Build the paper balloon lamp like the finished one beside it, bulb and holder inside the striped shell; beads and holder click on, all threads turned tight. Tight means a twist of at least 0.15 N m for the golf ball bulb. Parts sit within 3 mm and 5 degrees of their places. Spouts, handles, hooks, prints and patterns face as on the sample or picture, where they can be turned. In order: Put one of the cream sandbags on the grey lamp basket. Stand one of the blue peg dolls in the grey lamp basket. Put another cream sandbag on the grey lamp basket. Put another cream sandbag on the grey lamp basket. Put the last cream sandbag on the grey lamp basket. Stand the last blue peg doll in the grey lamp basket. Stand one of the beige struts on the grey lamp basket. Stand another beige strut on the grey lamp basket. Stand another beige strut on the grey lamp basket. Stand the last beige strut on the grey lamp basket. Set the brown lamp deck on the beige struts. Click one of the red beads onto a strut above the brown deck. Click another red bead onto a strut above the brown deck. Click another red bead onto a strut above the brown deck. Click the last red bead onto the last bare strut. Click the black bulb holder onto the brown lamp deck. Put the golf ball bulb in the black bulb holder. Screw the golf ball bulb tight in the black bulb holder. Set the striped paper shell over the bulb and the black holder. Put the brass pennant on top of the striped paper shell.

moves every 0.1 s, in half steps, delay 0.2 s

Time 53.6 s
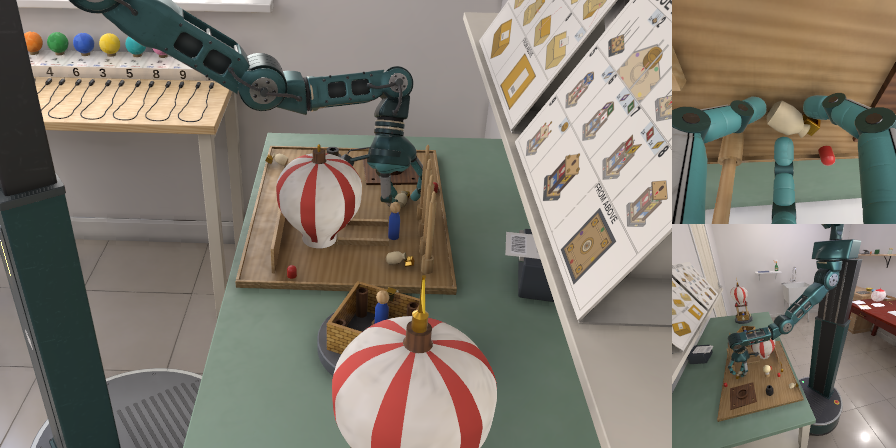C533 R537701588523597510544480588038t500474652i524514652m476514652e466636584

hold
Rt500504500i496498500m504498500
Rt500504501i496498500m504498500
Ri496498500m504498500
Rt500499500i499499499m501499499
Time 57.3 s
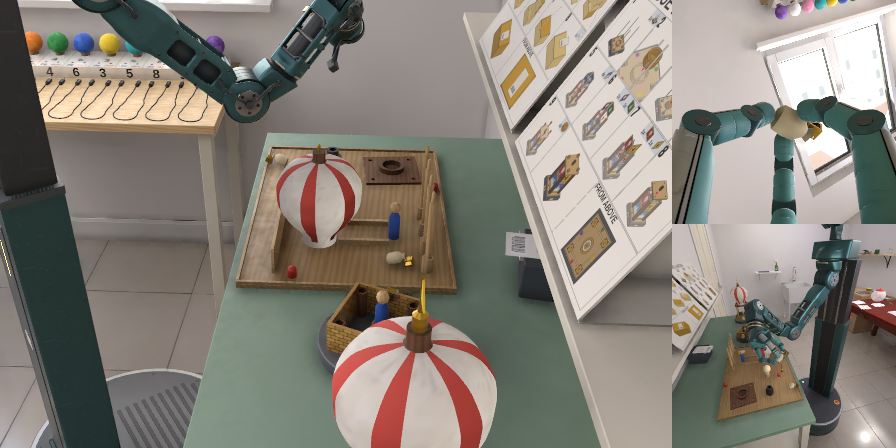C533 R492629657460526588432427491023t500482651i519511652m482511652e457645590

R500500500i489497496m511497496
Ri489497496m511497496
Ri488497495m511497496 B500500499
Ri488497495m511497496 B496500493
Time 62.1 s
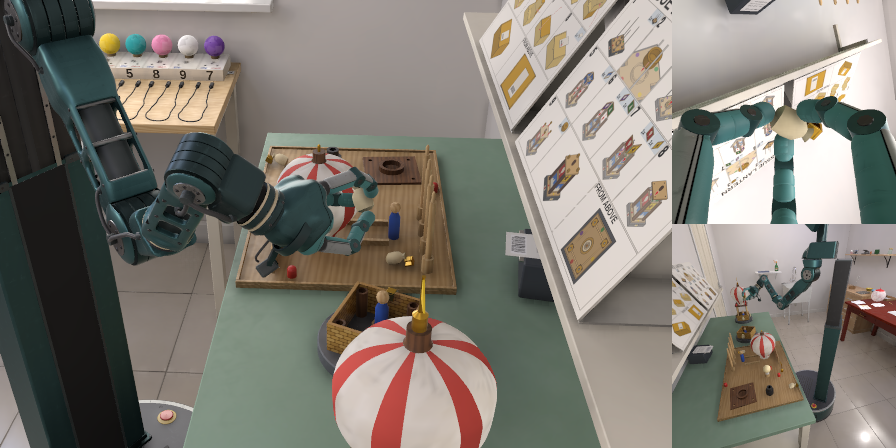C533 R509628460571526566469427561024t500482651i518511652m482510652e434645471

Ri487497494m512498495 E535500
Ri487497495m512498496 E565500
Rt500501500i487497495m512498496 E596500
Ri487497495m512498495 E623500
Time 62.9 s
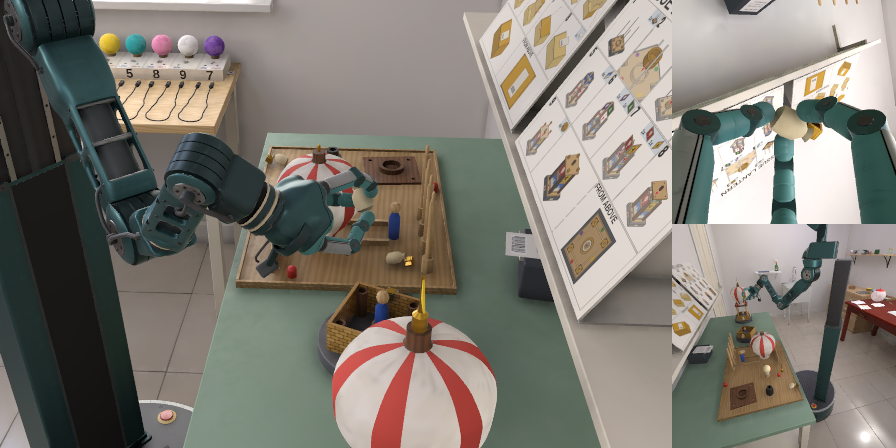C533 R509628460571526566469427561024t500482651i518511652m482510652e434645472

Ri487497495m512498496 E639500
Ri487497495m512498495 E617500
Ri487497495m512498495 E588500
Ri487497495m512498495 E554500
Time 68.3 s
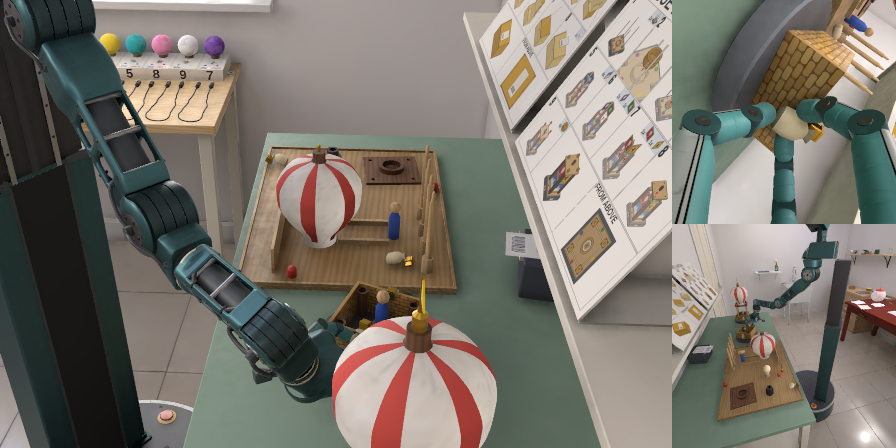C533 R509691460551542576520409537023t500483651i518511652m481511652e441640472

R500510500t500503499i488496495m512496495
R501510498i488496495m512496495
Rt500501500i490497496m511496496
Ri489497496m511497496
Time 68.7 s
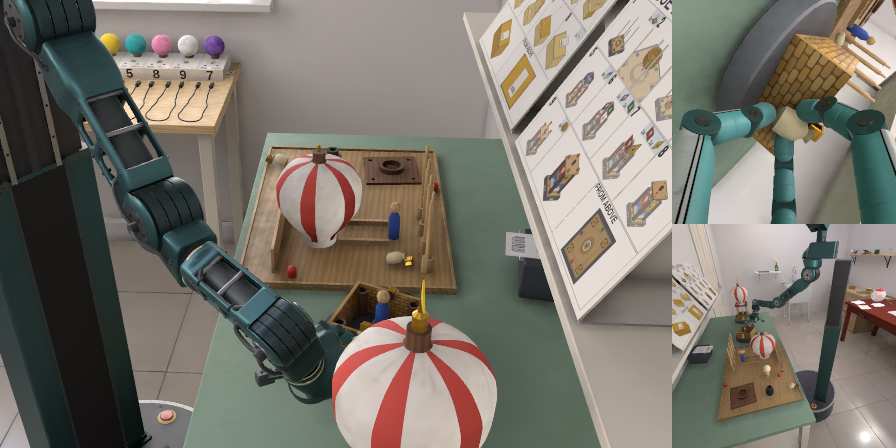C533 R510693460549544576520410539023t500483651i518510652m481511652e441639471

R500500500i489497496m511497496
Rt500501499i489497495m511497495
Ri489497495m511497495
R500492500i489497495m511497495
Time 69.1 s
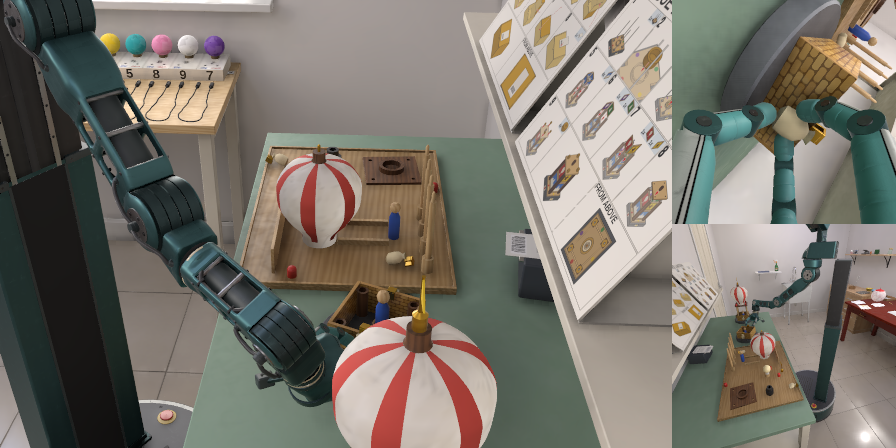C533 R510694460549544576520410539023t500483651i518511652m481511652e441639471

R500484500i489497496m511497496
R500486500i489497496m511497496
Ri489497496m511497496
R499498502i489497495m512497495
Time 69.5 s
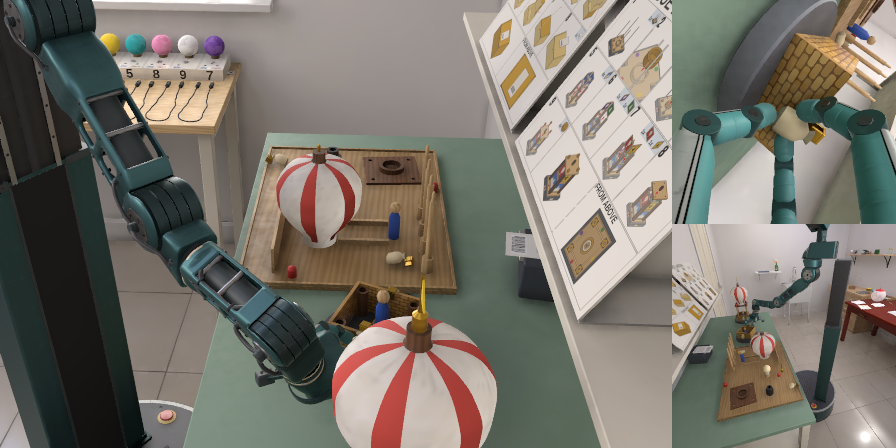C533 R510692460549544576521410539023t500483650i518511652m481511652e441640471

Rt500500501i489497495m512497495
Ri489497495m512497495
Ri489497495m512497495
R503500499492496504500t500501499i489497495m512497495
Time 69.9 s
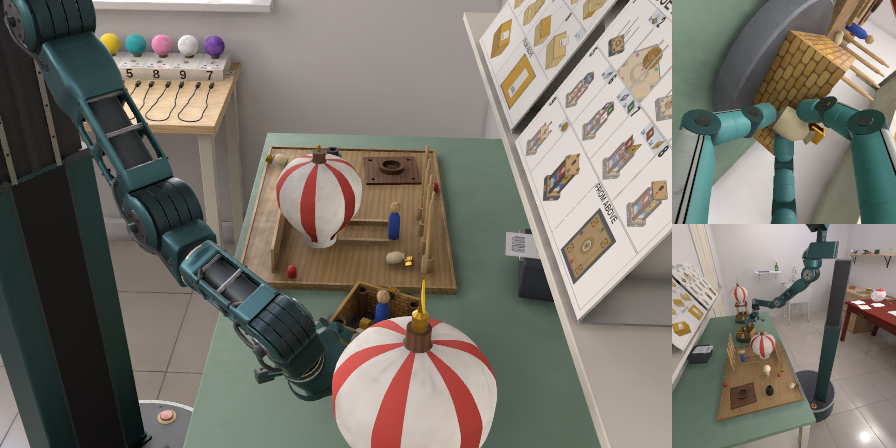C533 R510691460549544576521410539023t500483651i518510652m481511652e441640472

R504500499484494509500i489497496m512497495
R503502499487494508500i489497496m512497495
R500508500i489497496m512497496
R500510500i488497496m512497496
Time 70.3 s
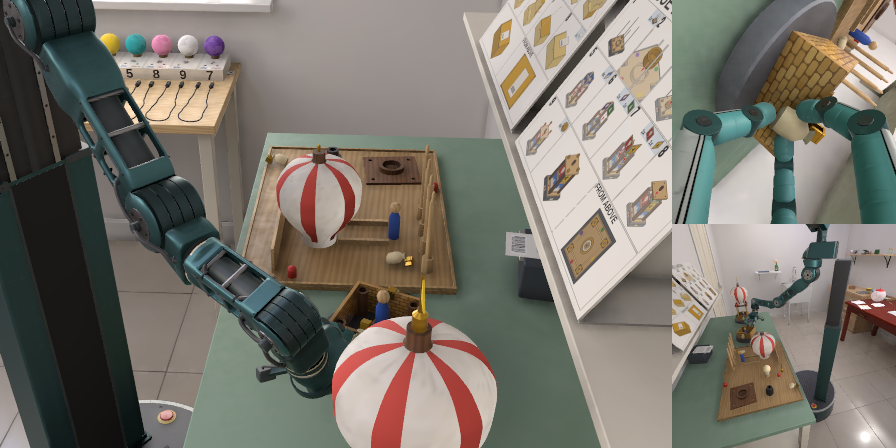C533 R510691460545551574523414546023t500483651i518511652m482511652e443640473

R500510500i488497495m512497495
R501506498i488497495m512497495
Ri493496497m507496497
R500502500i494496498m506497498
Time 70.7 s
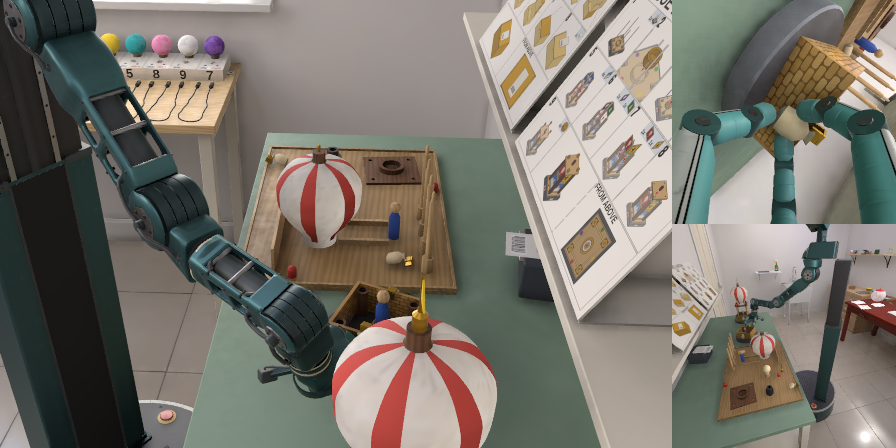C533 R510693460544551574523414546023t500483650i518511652m482511652e443639472

Rt500499500i495497498m505497498
hold
Rt500498500i496498498m504498498
R499500497t500495501i500500499m500500499
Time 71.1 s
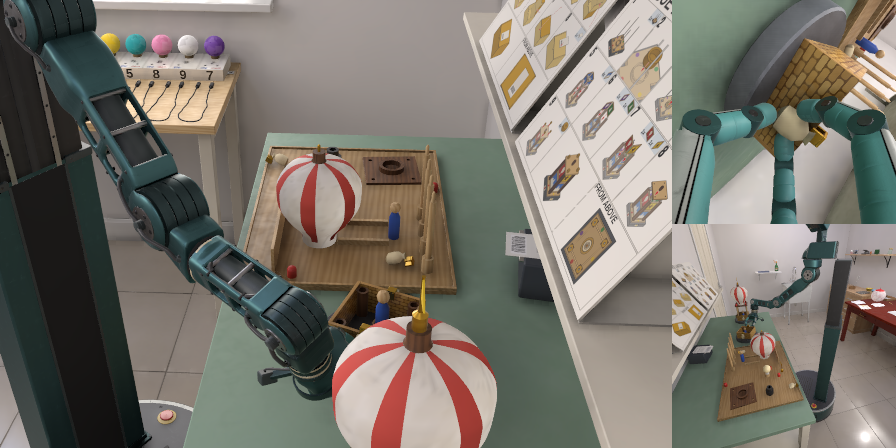C533 R510694460544552574523414546023t500483650i519511652m481511652e443639472

Rt500492502i503502500m497502500
R499500497i503502501
R495496490i503502501m497502501
R490490480
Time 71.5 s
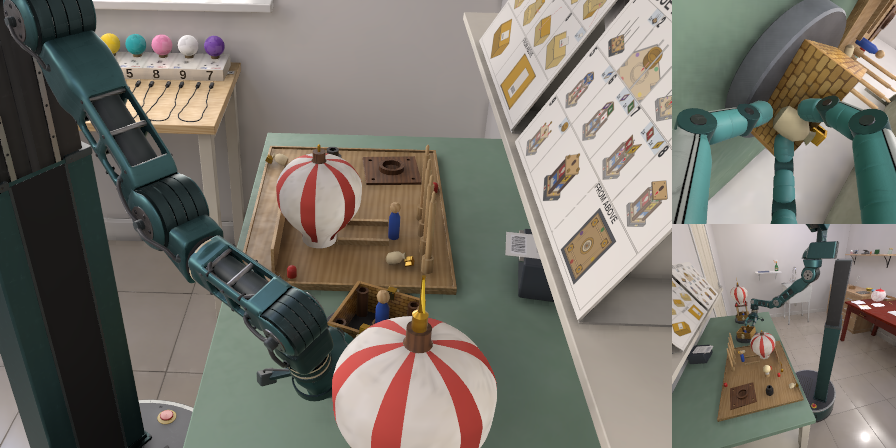C533 R510694460544552574523414546030t500477652i521512652m479512652e443639472

R487486476i501500500m499500500
R487484483
R493490491
hold
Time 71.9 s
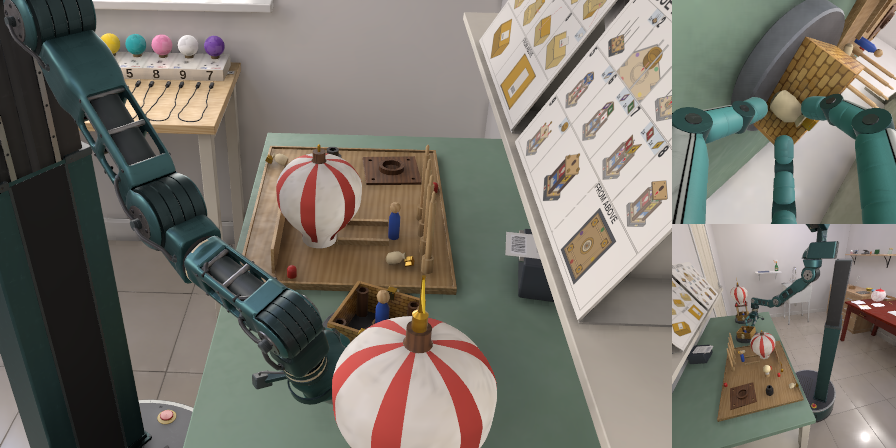C533 R508692456544552574523414546035t500475652i523513653m477513653e442637470

R500498500
hold
hold
R500494500e500494500
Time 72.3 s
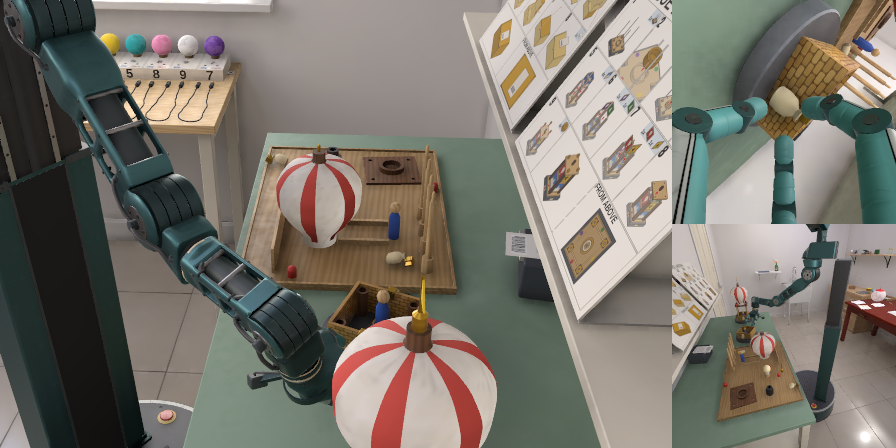C533 R507690455544552574523414546035t500475652i522513653m478513652e442637469

R500478500e500478500
R500462500e500464500
R499452502e499460502
R499450502e499460502
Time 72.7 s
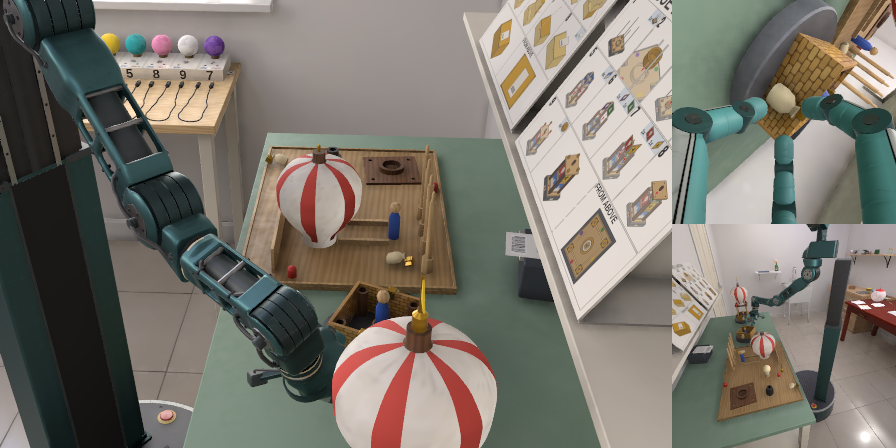C533 R507687455544552574523414546035t500475652i522513653m478513652e442633469

R500454500e499460502
R500460500e500460500
R500466500e500458500
R500478500e501462498
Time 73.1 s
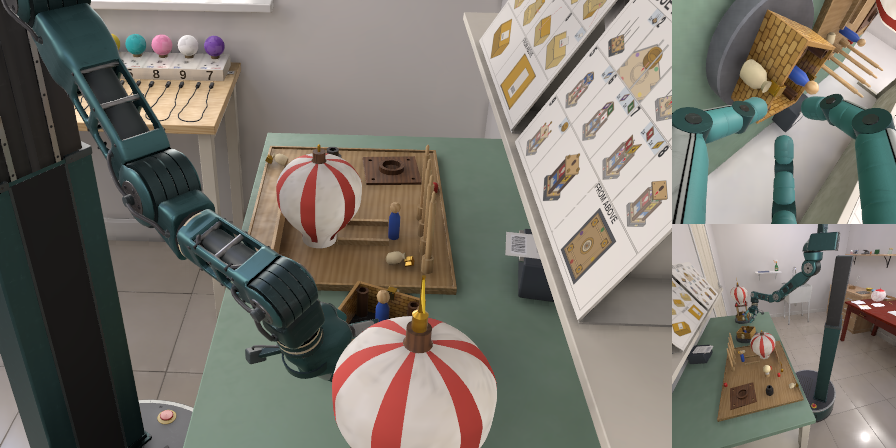C533 R507677455544552574523414546035t500475652i522513653m478513652e442625470

hold
hold
hold
hold
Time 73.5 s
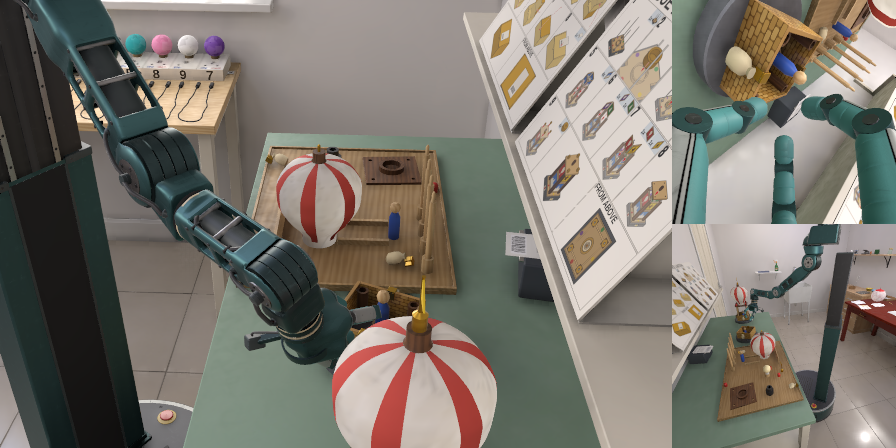C533 R507673455544552574523414546035t500475652i522513653m478513652e442620469

hold
R503504510497502501500i499499500
R506506519492506506500t500504499i495497498m505497498
R507506523480514510500t500502500i498499500m501499500
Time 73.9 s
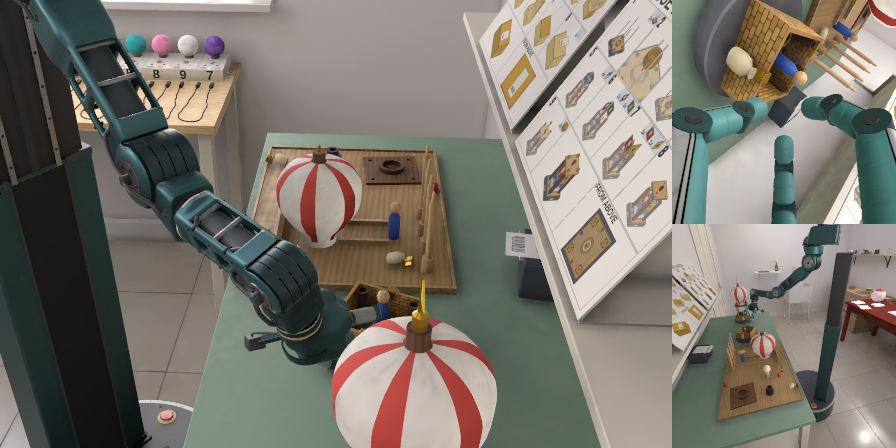C533 R507673455544552573524415547035t500475652i522513653m478513652e442621470

R505504523466522513500t500502499i497498499m503498499
R504504525456530517500t500505498i493496497m507496498
R504504525452534515500t500501500i499499500m501500500
R505504523451538513500t500504499i495497498m504498498
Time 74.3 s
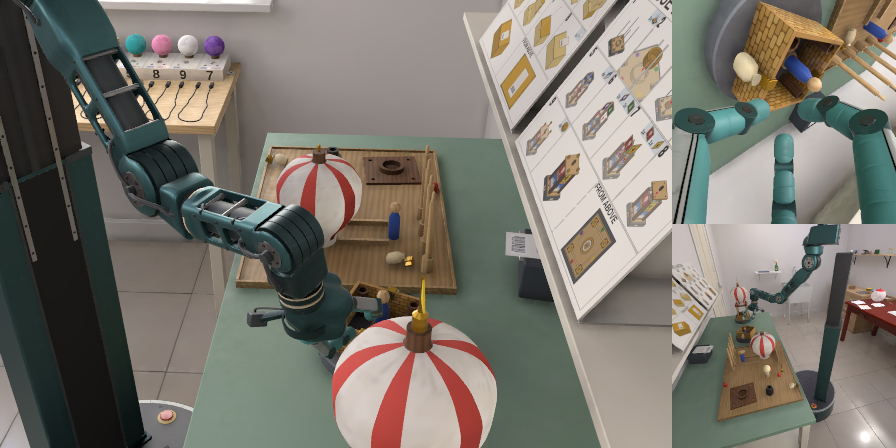C533 R508675459547568556537427558028t500477652i519511652m480511651e439629479

R505504521452538509500t500497502i504503502m496502502
R505506521454538505500
R505508521455538501500
R504510518460534499500
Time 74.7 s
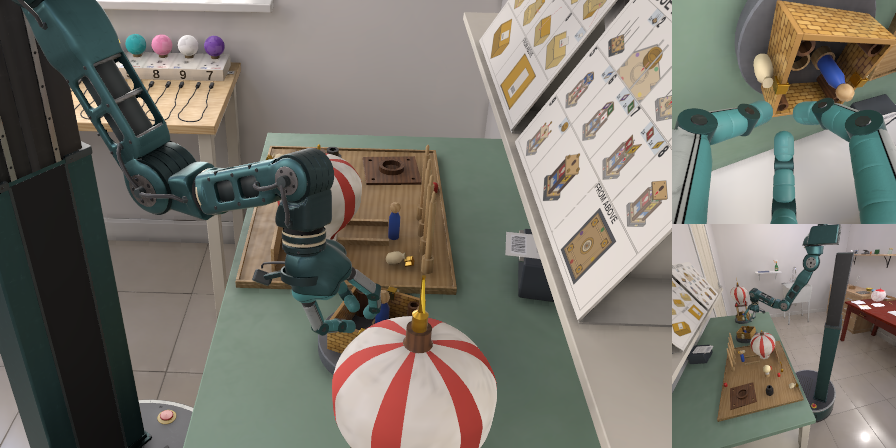C533 R509677463550585513560454566024t500479652i517510651m482510651e436639496

R504512514467526497500
R505518510480516497500
R506522506492508499500
R503516503
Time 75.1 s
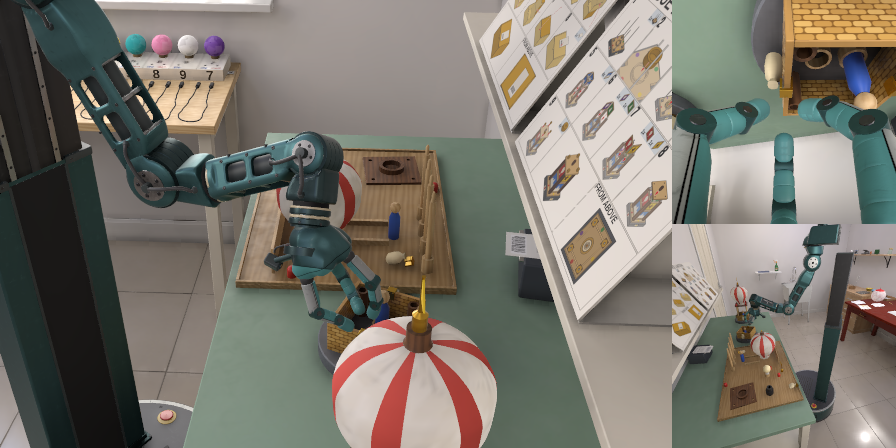C533 R510679466550583477575472560029t500477653i520511652m480511652e433643508

R500506500500500500500
hold
hold
R505508498t500501500
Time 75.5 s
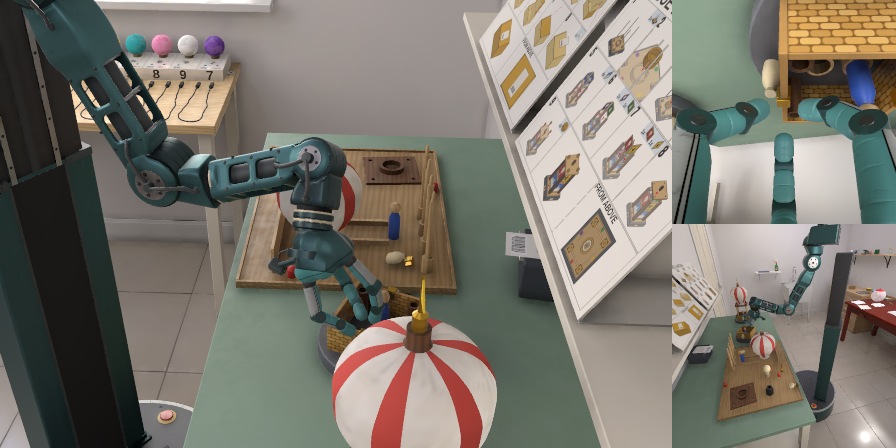C533 R511682466550583475575473560029t500477653i520511652m480511652e433643509

R512516496t500504498i496498498m505497498
R513518494t500501500i499499500m501499500
R511514493t500503499i496498499m504498499
R506508496t500500501i501500501m500500501
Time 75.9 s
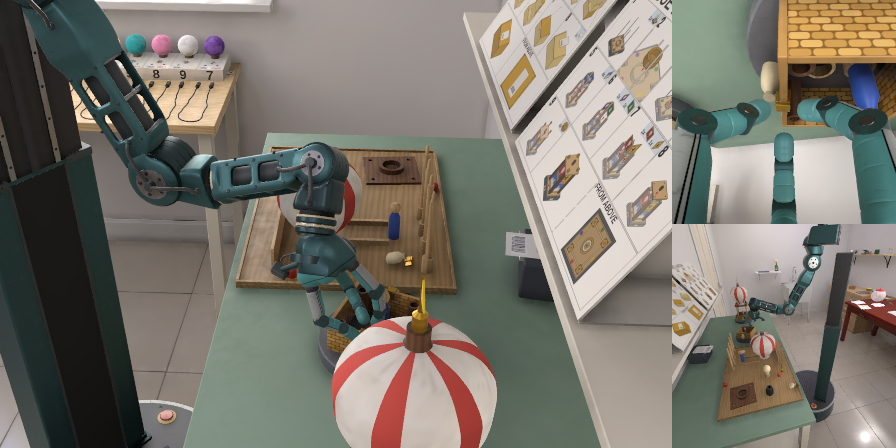C533 R512684466550583475575473560024t500479652i518510651m483510651e434642508

R502504501
R499502502t500504499i496497498m505497498
R500504500t500508497i489494495m511494495
R500504500
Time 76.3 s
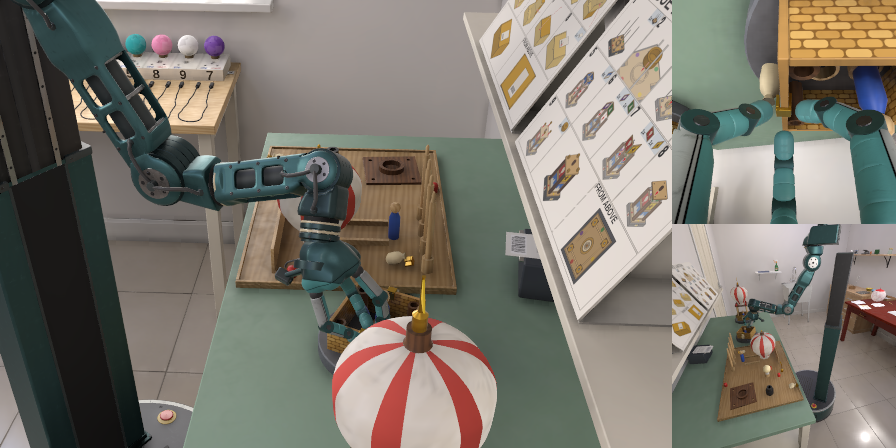C533 R513685465550583475575472560023t500480652i518510652m483510652e435642508

Rt500507497i491495496m509495496
Rt500504499i496498499m502499500
hold
Rt500505498i495497498m500500501
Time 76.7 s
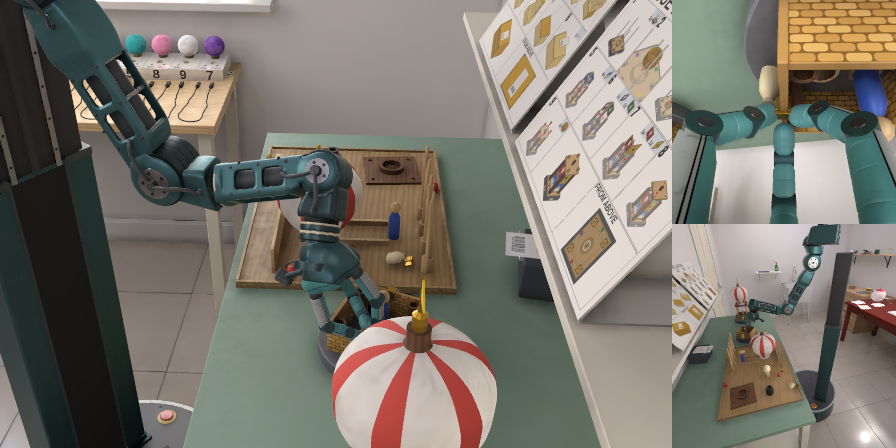C533 R513686465550583475575472560007t500485651i512507650m494503647e435642508

Rt500506498i494496498m501499500
hold
R500498500t500506498i493496497m502499499
R501482498t500507497i492495496m502499499
R499462496500498500500i491495496m502499499
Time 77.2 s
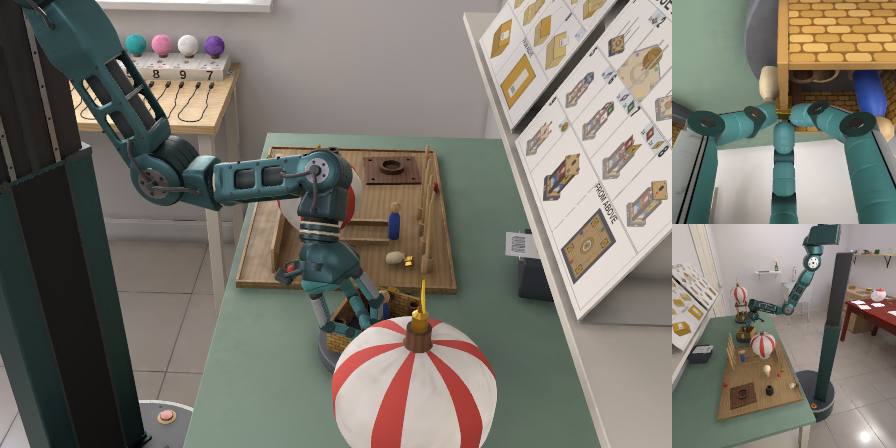C533 R513686465550583475575472560007t500485651i512507651m494503648e435642508

R499444491501488504500t500508497i491494495m502499499
R500438487499476508500
R513452494499458515500
R526472505500444517500t500508496i490494495m501499499
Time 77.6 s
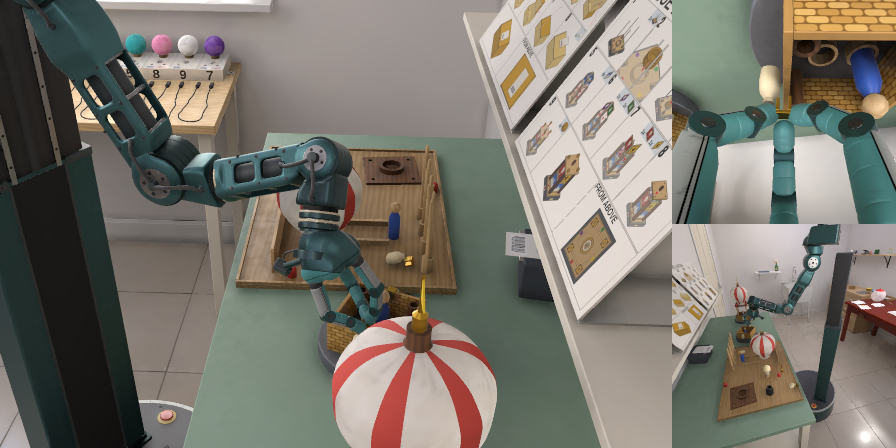C533 R513677464550584479572474564005t500485652i512507651m496502647e437641506

R533486509501436515500t500509496
R530490511500434513500
R528490510501434509500i489494494m501499500
R526492509502434505500
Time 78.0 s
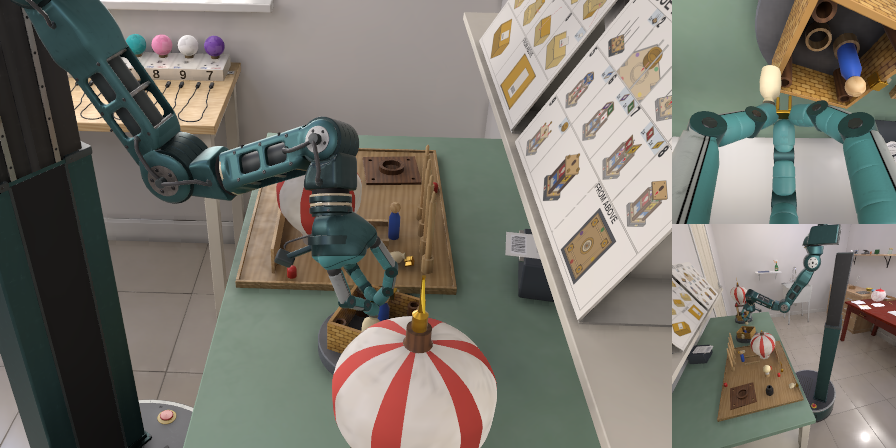C533 R518671465544590499542480589004t500485652i512507651m497502646e442637503

R527494507504434499500t500509495m502499499
R527496507508434496500
R528496510509436493500
R532498511508436488500
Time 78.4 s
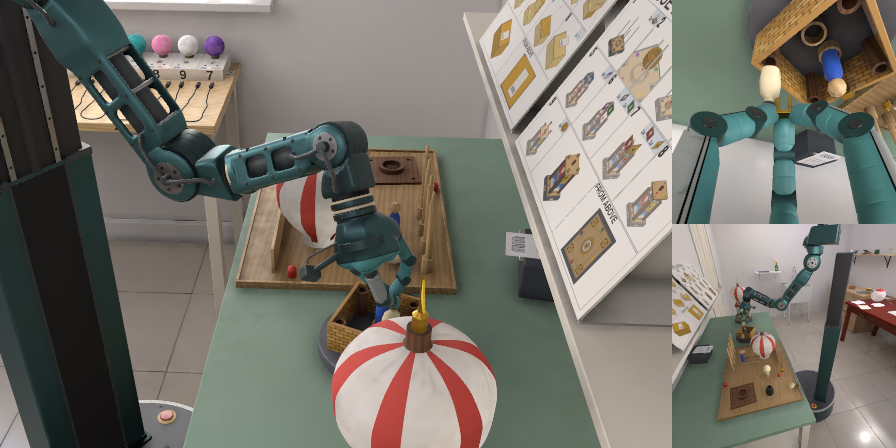C533 R524670468537590522495478597003t500486652i512507651m498501646e445633497

R534504512510438484500
R534514512510444482500
R522536510509462486500
R506556506505484493500
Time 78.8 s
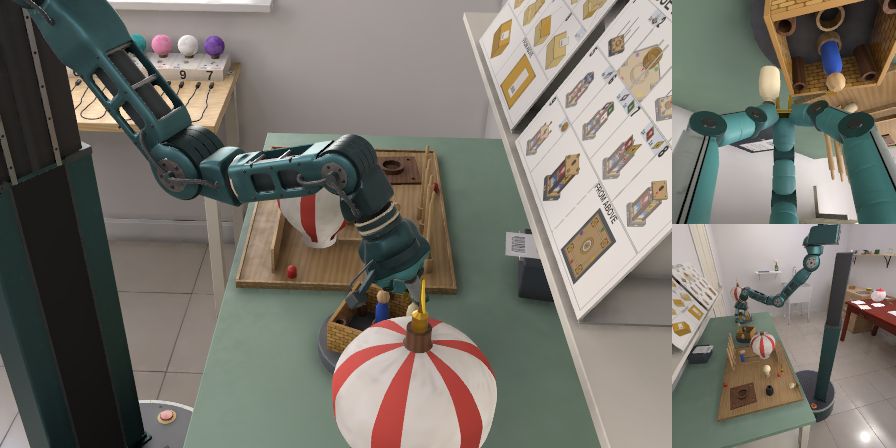C533 R531670471529585544449475582003t500486651i512507651m499501646e449628490

R496554505501496498500
R494540504t500509496i488493493
R497520503
hold
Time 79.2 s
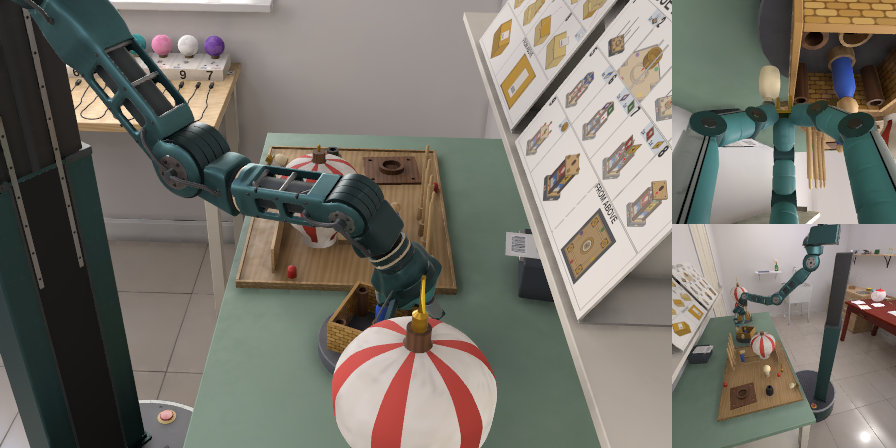C533 R533680473526582550438475574003t500486651i512507651m499501646e449628490

hold
R497500501
R496502501
R493504502501500498500
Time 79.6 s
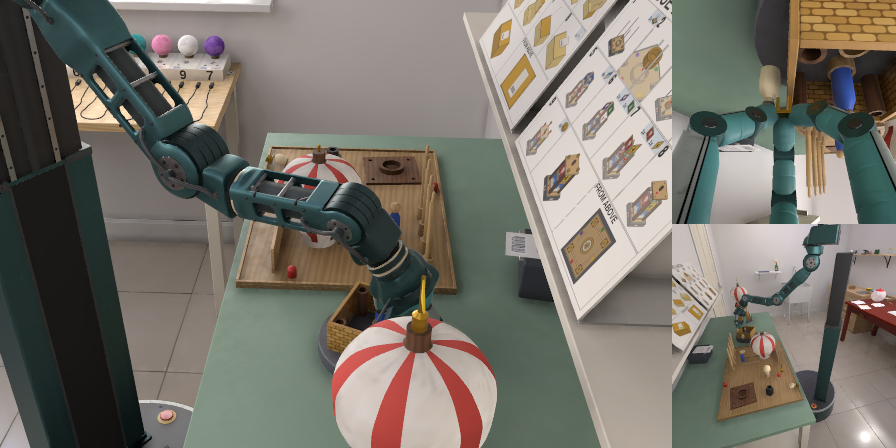C533 R533682473527582550438475574003t500485652i512507651m499501646e449628490

R494506500503500499500
R496508501
R498512499
R500500500
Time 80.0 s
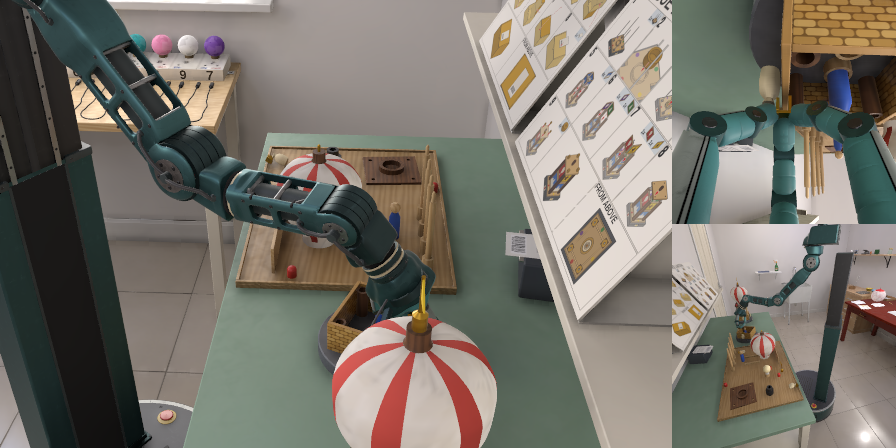C533 R532682473527582551438475574003t500486652i512507651m499501646e448629490

hold
R502500501
hold
hold
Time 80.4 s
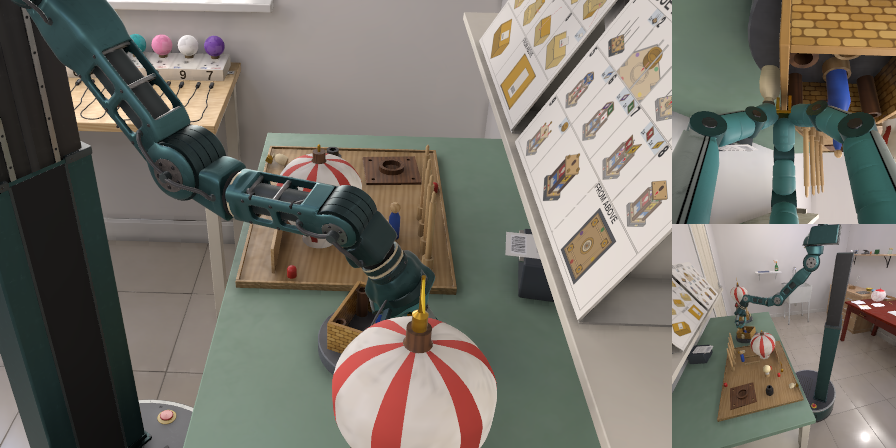C533 R531682473527582551438474574003t500485652i512507651m499501645e448629490

hold
R498494499
R498492499
hold
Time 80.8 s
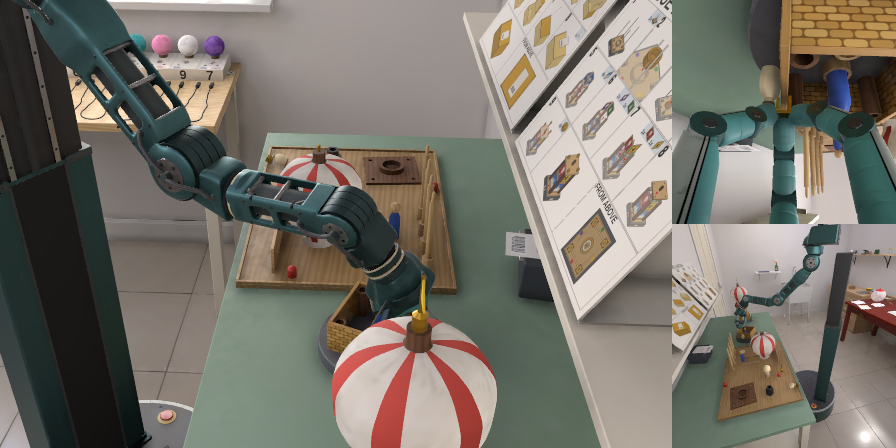C533 R531682473527582551438474574003t500485652i512507651m499501645e448629490

hold
hold
hold
R499504502499498497500
R499508502
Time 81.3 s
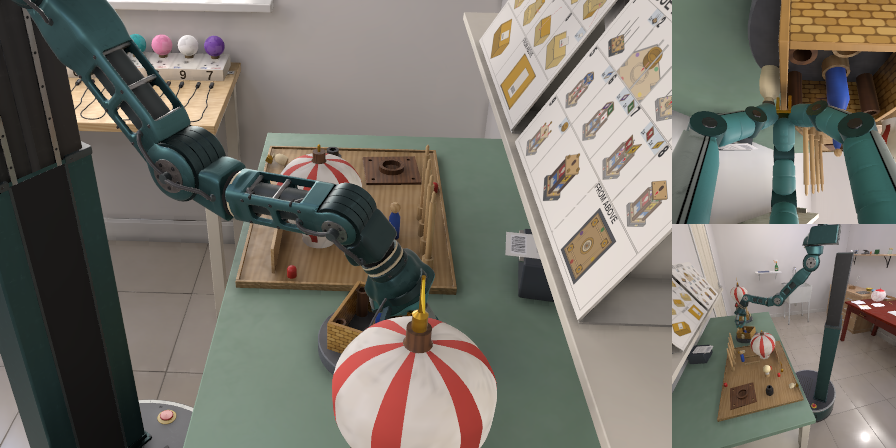C533 R531681473527582551438474574003t500485652i512507651m499501645e447629490

R500510500
R500510500
R500510500
R500510500
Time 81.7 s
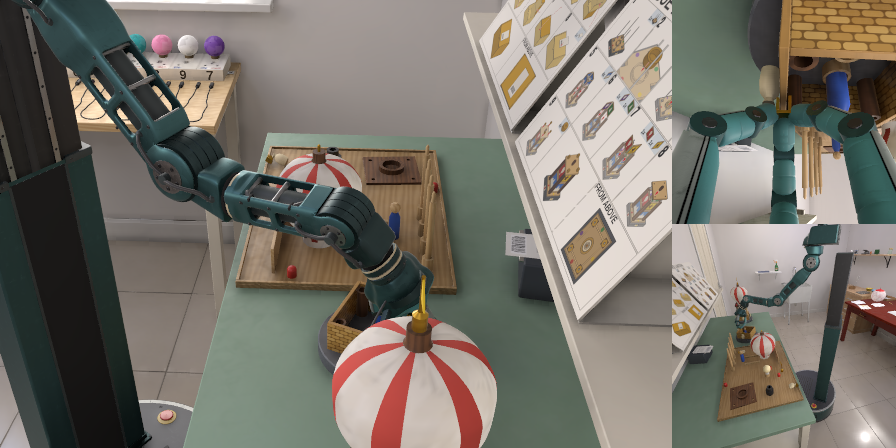C533 R531683473527582551437475574003t500485652i512507651m499501645e447629490

R500510500
R498508499
R498508499
R500508500
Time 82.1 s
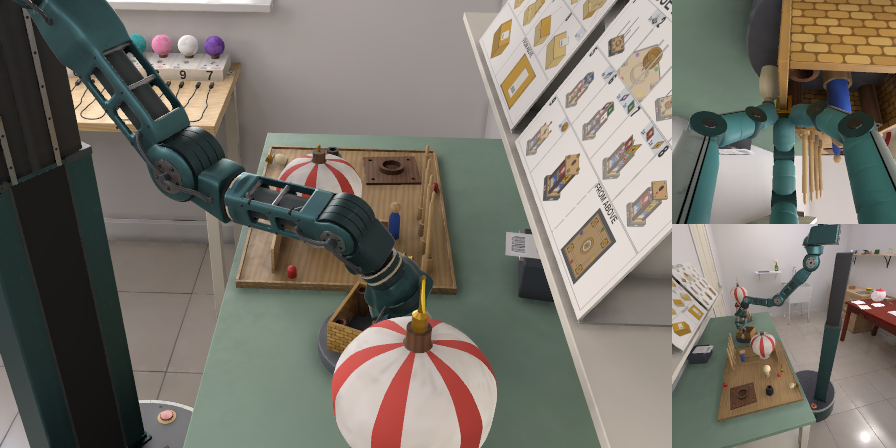C533 R531685473528582551437475574003t500485652i512507651m499501645e447629490

hold
R500500500
hold
hold
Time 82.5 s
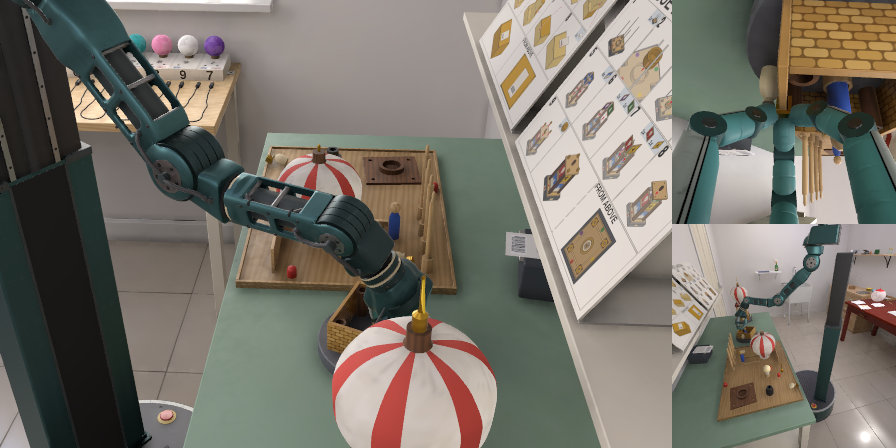C533 R531686473528582551437476574003t500485652i512507651m499501645e447629490

hold
hold
hold
Rt500505498i494496497
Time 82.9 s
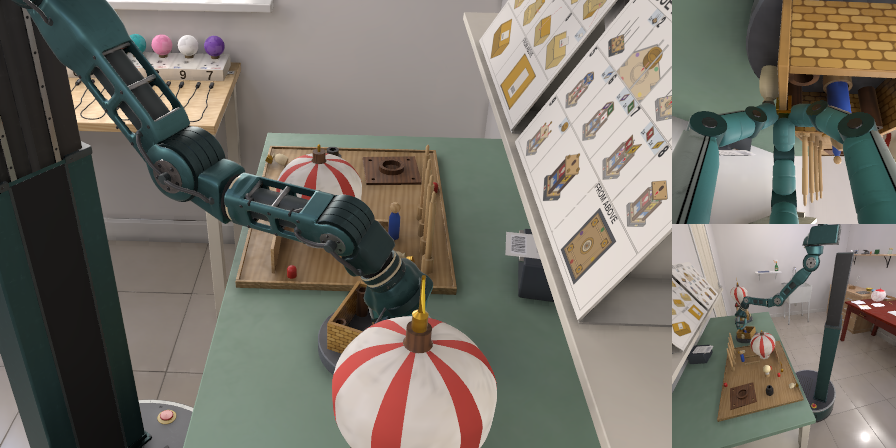C533 R531686473528582551437476574003t500485652i512507651m499501645e447629490

Rt500499500i499500500
Ri501500500m499501500
Rt500498500i501501500m498501500
Rt500498500i502501500m497502501
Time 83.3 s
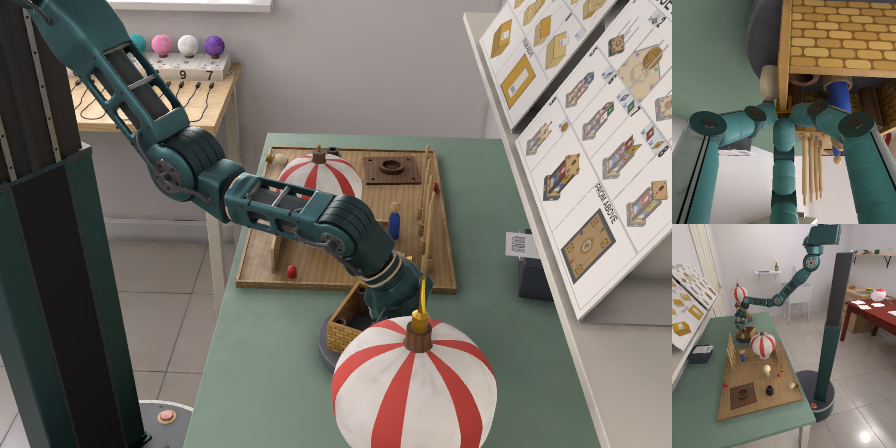C533 R531686473528582551437476574005t500484652i513507651m499501645e447629490

Rt500497500i502501500m497502501
Rt500496500i503502500m497502501
Rt500496500
Rt500496500i501500500
hold
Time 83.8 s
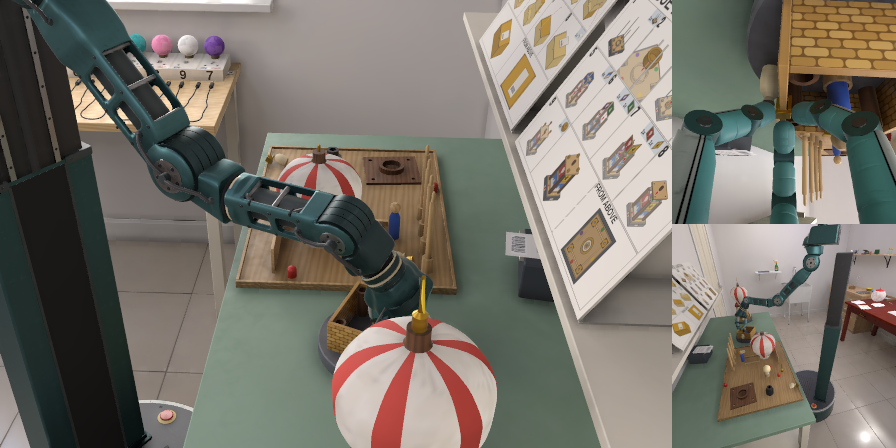C533 R531686473528582551437476574011t500482651i515509651m495503646e447629490

R498496499t500497501
R496490494
R495486490t500500501i501500500m495503502
R495484490i502501501m492505504
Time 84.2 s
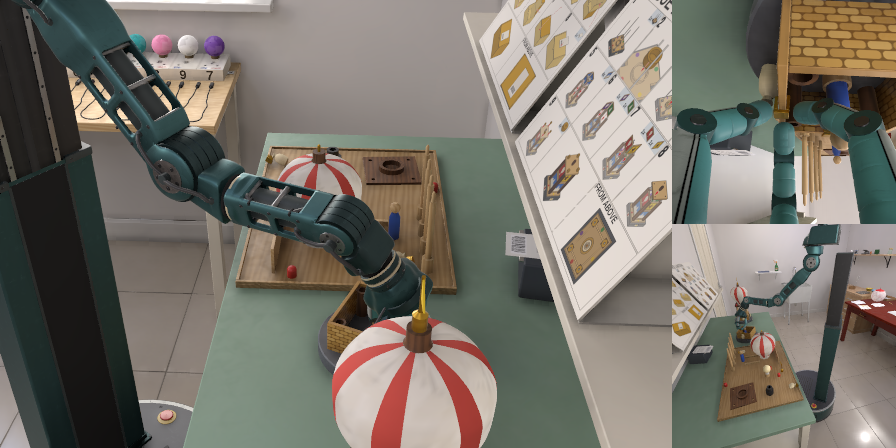C533 R531685473527582551437476574014t500479651i516509651m494503647e447630490

R496488492m490506505
R499494497i502501501m492505504
hold
Rm497502501
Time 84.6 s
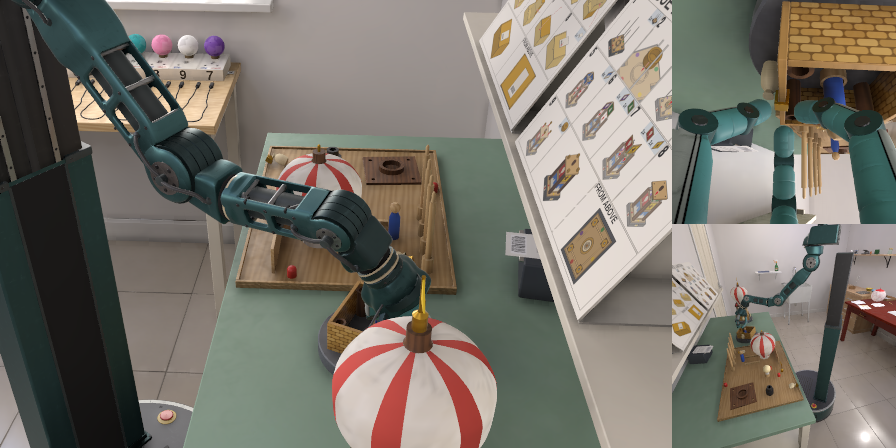C533 R530683471528582551437476574021t500479652i517510652m486508651e446630489

hold
R499492502
R497476501500502500500
R499460516495504502500t500495500i505503500m494503500
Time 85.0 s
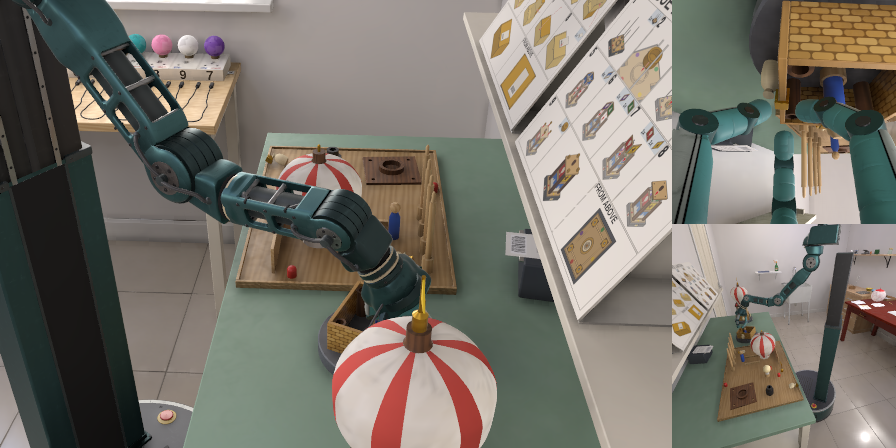C533 R530682471527582551437475574025t500479652i518510652m482510652e446630489

R498448542492506506500t500492500i508504500m492504500
R498452571487508508500
R498466592483510511500
R498482603481512512500
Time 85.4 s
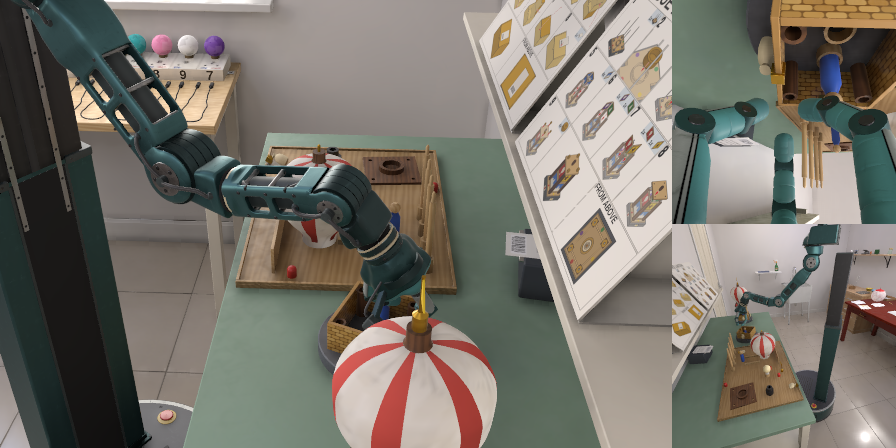C533 R530675475527584547440477576033t500475653i521512652m479512652e446632493

R499496608479514512500
R497512607477516511500
R498524603477516511500
R497534601477516511500
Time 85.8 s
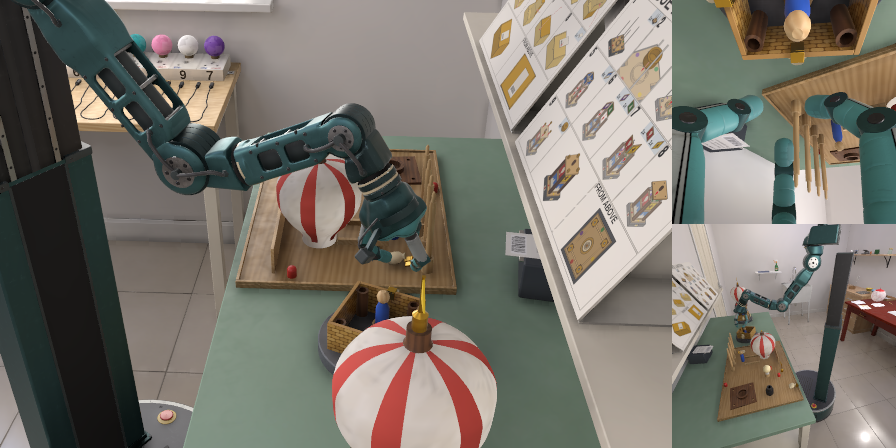C533 R529670496524592532449484584042t500471653i525515652m475515652e445636507

R497540599477516511500
R499546595478516507500
R499550589479514505500
R498552573483512505500
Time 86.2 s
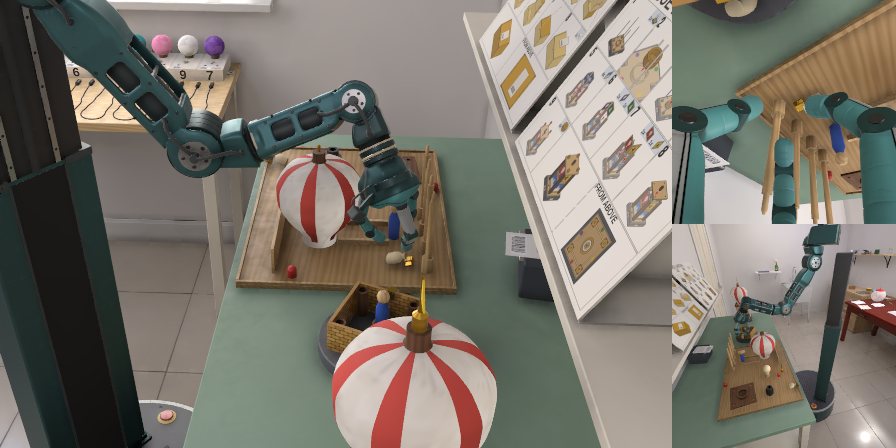C533 R528677518519597512461496592042t500471653i525515652m475515652e446636523

R498552554489508502500
R498546535493504502500
R500536517
R501524504
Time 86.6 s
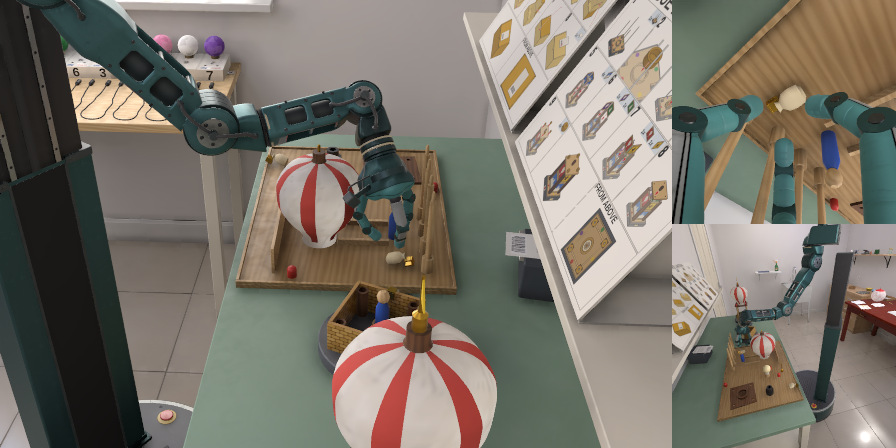C533 R528690535516599497469508595042t500471653i525515652m475515652e450632535

hold
hold
R500500500
hold
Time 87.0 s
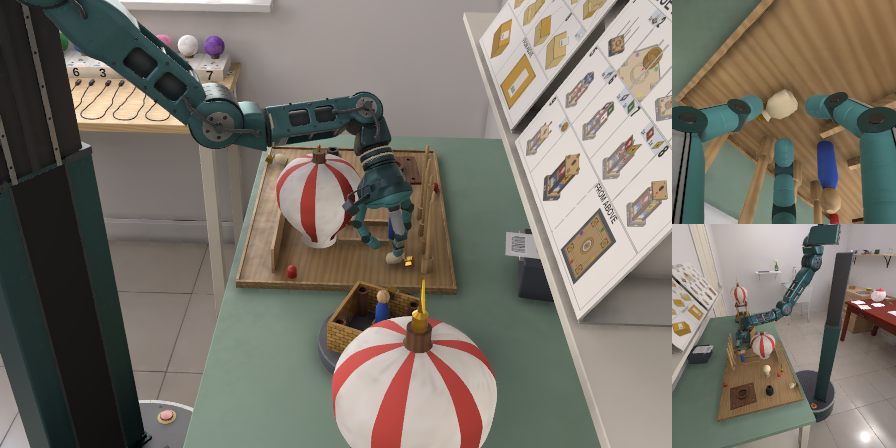C533 R528694536516599496470508595042t500471653i525515652m475515652e450631535

hold
R503508499t500502500i498499500m502499500
R504518499501502498500t500506498i493496498m506496498
R506524500t500502500i498499500m501499500
